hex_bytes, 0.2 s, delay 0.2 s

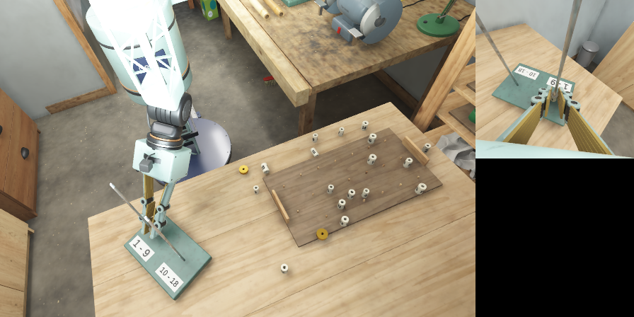R -325 740 314, -30 74 -60, -89 0 45, 17. Camera 805, -10 81 58, 99 12 0

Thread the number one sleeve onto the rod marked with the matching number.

7FD8028057FF800801FFF
